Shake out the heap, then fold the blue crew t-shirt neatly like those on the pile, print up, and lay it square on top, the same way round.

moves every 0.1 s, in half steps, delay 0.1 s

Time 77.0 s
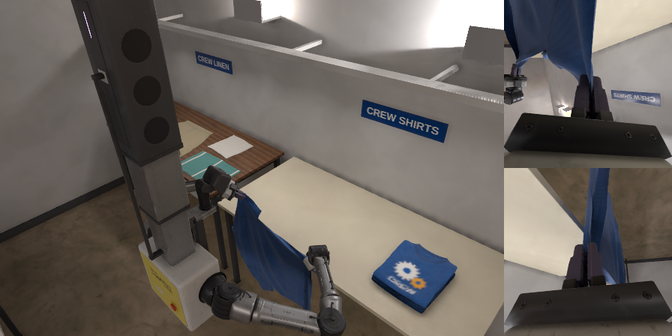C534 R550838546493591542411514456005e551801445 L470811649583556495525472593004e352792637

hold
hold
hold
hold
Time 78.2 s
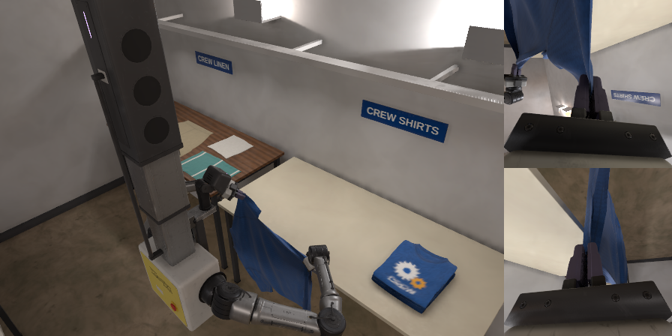C534 R550838546493591542411514456005e551801445 L470811649583556495525472593004e352792637

B501500500
B507500500
L501500502 B519499500
B532499500
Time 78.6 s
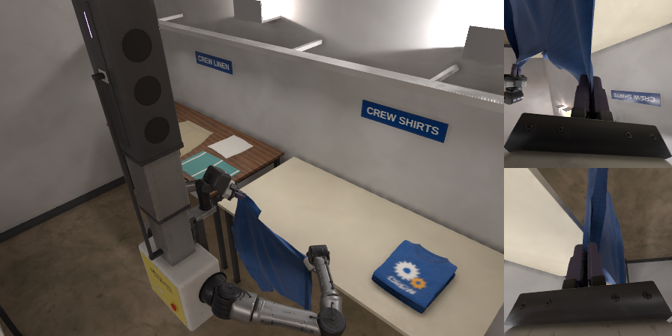C534 R550838547493591542411514456005e552801446 L470811649583556495525472593004e352792638

B544500500
B554500500
B561499500
B565499500
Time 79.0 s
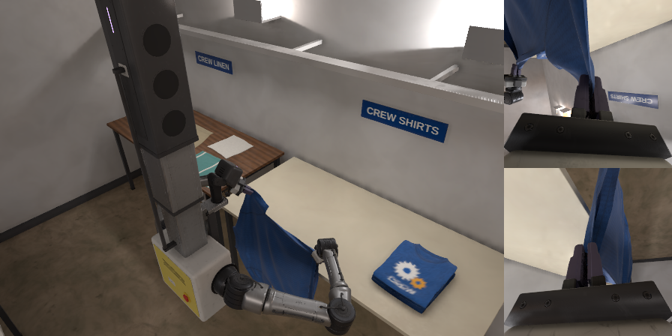C534 R563838558493591542411514456005e564801458 L483811661583556495525472593004e365792649

B566500500
B563500500
B559499500
B551499500
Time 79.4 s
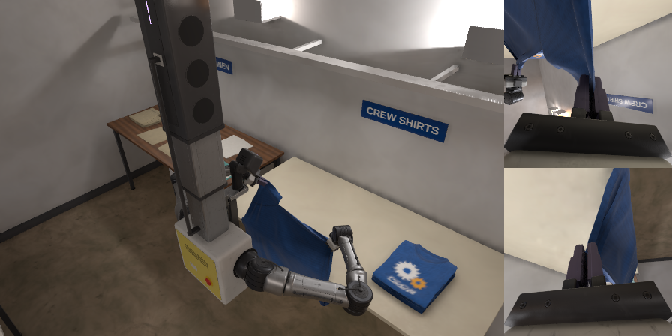C534 R583838577493591542411514456005e584801476 L503811680583556495525472593004e385792668

B541500500
B528500500
hold
hold
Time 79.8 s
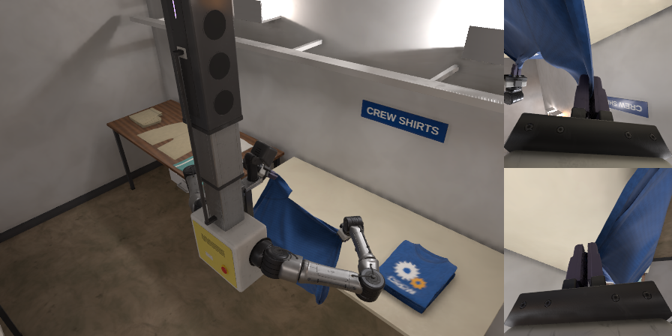C534 R597837590493591542411514456005e597801489 L517810693583556495525472593004e398792681

hold
hold
hold
hold
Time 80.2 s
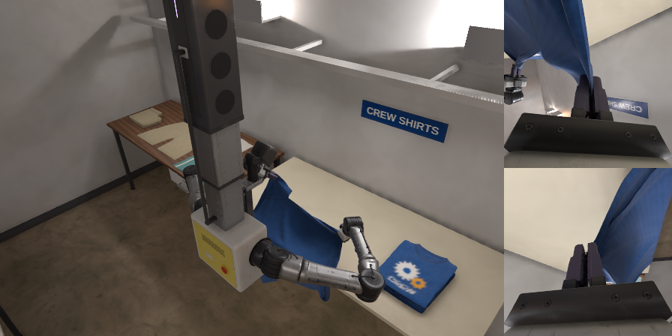C534 R596838589493591542411514456005e597801489 L516811692583556495525472593004e398792681

R499500498
hold
hold
hold
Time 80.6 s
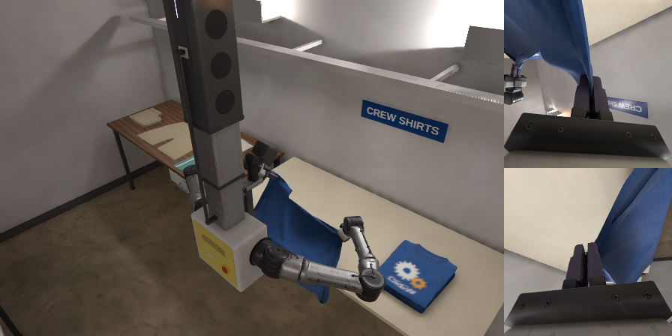C534 R596838589493591542411514456005e598801489 L516811692583556495525472593004e398792681

hold
hold
hold
hold
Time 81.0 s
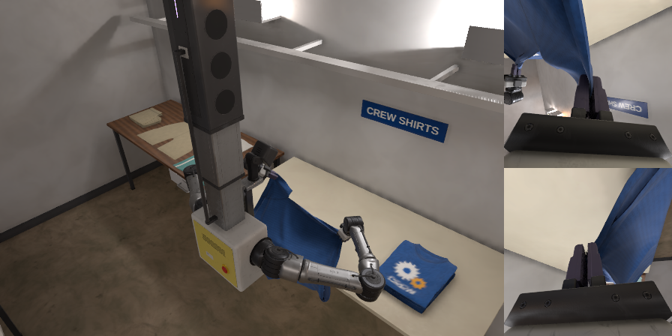C534 R596838590493591542411514456005e598801489 L516811692583556495525472593004e398792681

R512500511501500497500 L512500511502500499500
R522500522503502497500 L524502521504498501500
R535498534504504494500 L537502534506496500500
R544498542504504494500 L543500540508496499500
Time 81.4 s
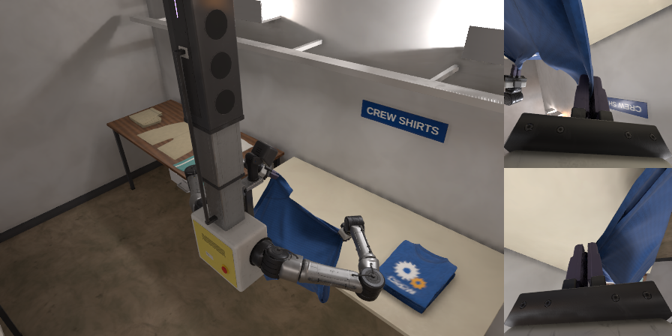C534 R598838592494590543411515456005e598801491 L519811694583556496524471593004e401792681

R547500545506504494500 L547500545510498499500
R548500547506504492500 L548500547510496499500
R550500548506506492500 L550502546508496499500
R550498548508506491500 L550502548508496499500
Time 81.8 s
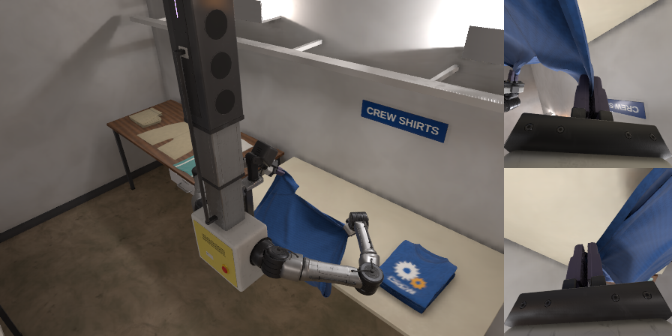C534 R608838601500589546411520459005e599803499 L528811703583556501522465591004e411794684

R550500548508504491500 L550502548510496499500e557498506
R550500546506504492500 L550502546510496499500
R548500547506506494500e500498549 L550502546510496499500
R550498548506506494500e497498547 L550502548510496499500
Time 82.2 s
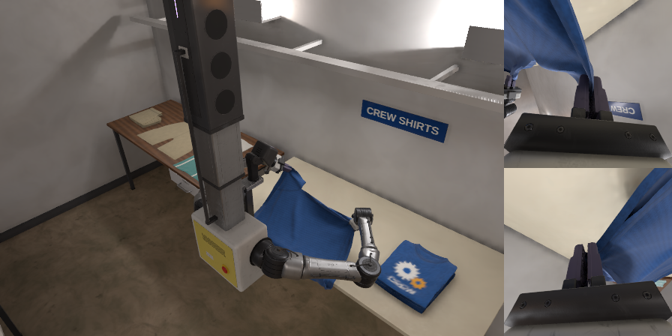C534 R618838611506587549411527463005e599804508 L539812713583555506520460589004e423795685

R550498548508504491500e497496546 L550502546510494499500
R548500547506504492500 L548502547510494499500
R545500544506506492500 L545502544508496499500
R543500540506506494500 L542500541508496499500
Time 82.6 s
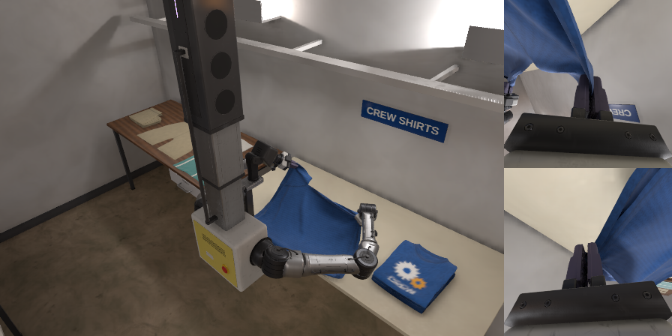C534 R628838621511584553411532467005e598803519 L549813723583554512517453587004e437795684

R534500533504504494500 L534500533508496499500
R525500523502502495500 L526500525
R513500513 L513500513
hold
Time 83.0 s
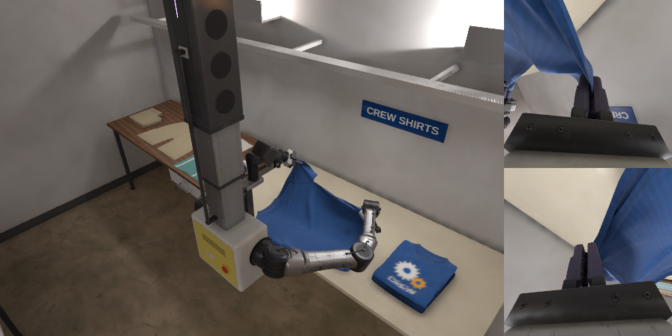C534 R636838628516582555412537471005e596803528 L557813730583553516515449585004e447795682

L500500500
hold
hold
hold
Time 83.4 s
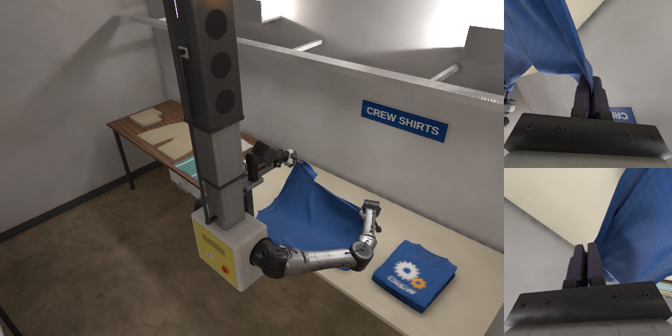C534 R636838628516582555412537471005e596803528 L557813730583553517515449585004e448795682

hold
hold
hold
hold
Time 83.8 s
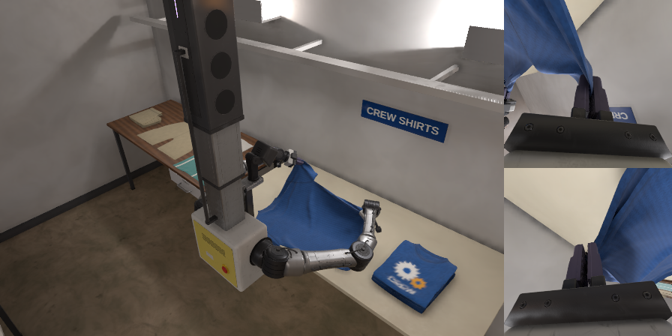C534 R636838628516582555412537471005e596803528 L557813730583553517515449585004e448795682

hold
hold
hold
hold
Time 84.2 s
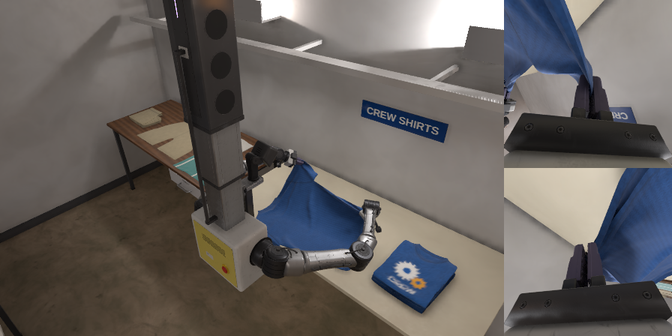C534 R636838628516582555412537471005e596803528 L557813730583553517515449585004e448795682

R503500501502500499500 L507494502502498499500
R504502501 L514486504
R505506502501502497500 L520478504503498497500
R508506504502502495500 L525472504504496494500
R506508504 L527470505504496494500
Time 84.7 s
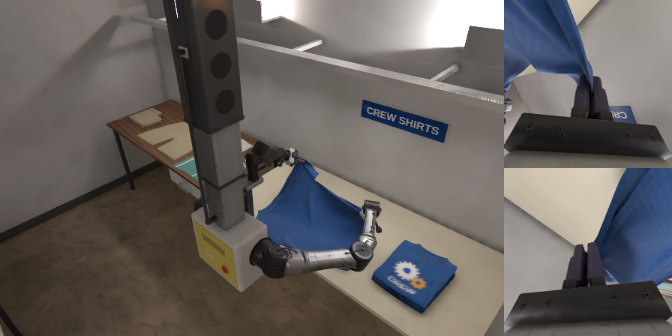C534 R637839629517582555412537471005e596804528 L559811731583552518514449585004e451794681

R507508502502502495500 L527468505503496497500
R508506504 L527470505503496497500
R508506504 L527470505502494495500
R506508504503500497500 L527470505504494494500
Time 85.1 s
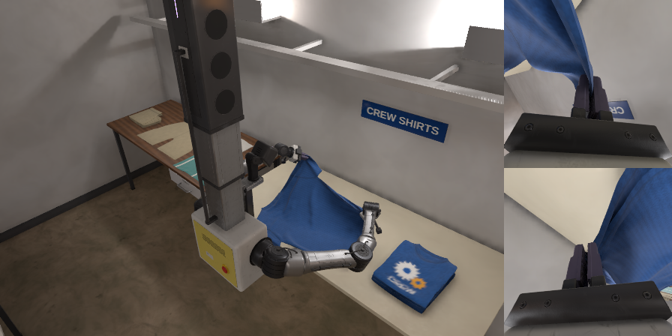C534 R638840629520580556413541473005e596805529 L565805732584549521510446584004e457791680

R507508502502500495500 L527470505
R506506500 L521476505503498497500
R505502502501502497500 L516482503
R501502502 L507492502501498497500
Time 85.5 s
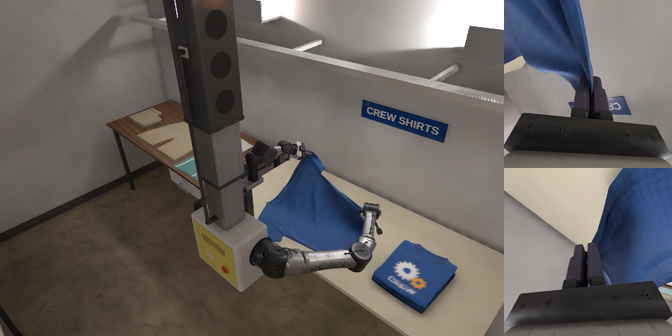C534 R640842630522579557414543474005e596806529 L571798733585546525506444583004e463788678

hold
hold
hold
hold
